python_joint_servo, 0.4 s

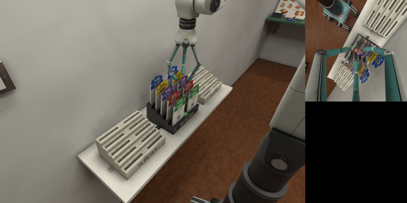R joints 108 52 -114 136 91 -76 81, 415 -167 306, -2 -1 -100, 100 1 -2, 53, tips 0 -33 199, 29 16 199, -29 16 199. Torso joints 473. Base. Camera 65 448 698, 51 -61 -60, -76 -65 0
arm.servo_j([1.887, 0.905, -1.997, 2.381, 1.591, -1.325, 1.419])
arm.gripper.move(0.053)
arm.move_thumb(0.000, -0.033, 0.199)
arm.move_index(0.029, 0.016, 0.199)
arm.move_middle(-0.029, 0.016, 0.199)
torso.move(0.473)
base.move(0.000, 0.000, 0.000)

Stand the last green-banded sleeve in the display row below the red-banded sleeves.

arm.servo_j([1.907, 0.903, -1.994, 2.379, 1.617, -1.330, 1.412])
arm.gripper.move(0.054)
torso.move(0.472)
